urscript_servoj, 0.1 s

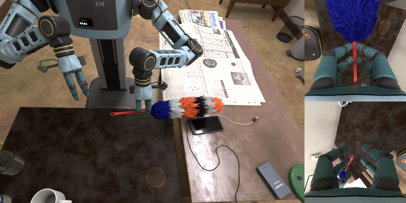R joints 64 24 -56 123 -136 100 44, 474 -9 244, 58 25 -77, -64 -44 -63, 28, tips 19 -22 131, 19 22 131, -19 22 131, -19 -22 131. L joints 53 48 -45 116 -123 105 55, 493 220 164, 30 5 -95, 95 7 31, 4, tips 19 8 131, 19 -12 131, -19 -11 131, -19 9 130. Torso joints 575. Camera 830 189 755, -54 10 -84, 4 99 9
servoj([1.1120, 0.4262, -0.9764, 2.1502, -2.3666, 1.7424, 0.7660]) # right
rq_move(192) # right
set_thumb([0.019, -0.022, 0.131]) # right
set_index([0.019, 0.022, 0.131]) # right
set_middle([-0.019, 0.022, 0.131]) # right
set_ring([-0.019, -0.022, 0.131]) # right
servoj([0.9274, 0.8312, -0.7908, 2.0277, -2.1471, 1.8338, 0.9514]) # left
rq_move(246) # left
set_thumb([0.019, 0.008, 0.131]) # left
set_index([0.019, -0.012, 0.131]) # left
set_middle([-0.019, -0.011, 0.131]) # left
set_ring([-0.019, 0.009, 0.130]) # left
set_torso([0.575])

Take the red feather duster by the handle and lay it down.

servoj([1.1991, 0.3552, -1.1479, 2.0412, -2.4205, 1.7802, 1.1456]) # right
rq_move(188) # right
set_thumb([0.019, -0.023, 0.131]) # right
set_index([0.019, 0.023, 0.131]) # right
set_middle([-0.019, 0.023, 0.131]) # right
set_ring([-0.019, -0.023, 0.131]) # right
servoj([1.0552, 0.6466, -0.9428, 1.9191, -2.1571, 1.8238, 1.0120]) # left
rq_move(255) # left
set_thumb([0.019, -0.002, 0.127]) # left
set_index([0.019, 0.003, 0.124]) # left
set_middle([-0.019, 0.003, 0.125]) # left
set_ring([-0.019, -0.003, 0.124]) # left
